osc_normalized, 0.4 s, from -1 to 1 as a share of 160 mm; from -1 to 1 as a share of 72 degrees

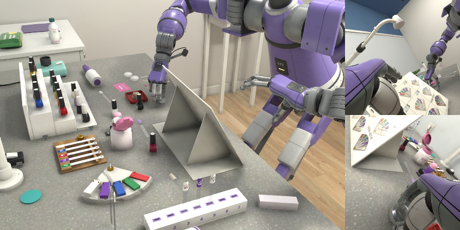R 382 -289 33, 0 0 -100, 83 55 0, 35, tips 15 23 124, 23 72 126, 6 74 125, -10 42 57. L 385 192 209, 5 -68 -73, -22 70 -68, 96, tips 15 12 123, 21 -106 124, 4 -106 125, -13 -107 122. Base. Camera 1066 690 613, -53 -70 -48, -80 60 1

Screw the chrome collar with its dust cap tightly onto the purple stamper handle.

[0.283, 0.059, 0.390, 0.000, -0.001, 0.006, 0.58, 0.000, 0.000, 0.000, 0.000, 0.000, 0.000, 0.000, 0.000, 0.000, 0.000, 0.008, -0.007, 0.000, 0.000, 0.000, 0.000, 0.000, 0.000, -1.00, 0.000, 0.000, 0.000, 0.000, 0.000, 0.000, 0.000, 0.000, 0.000, 0.000, 0.000, 0.000, 0.000, 0.000, 0.000]
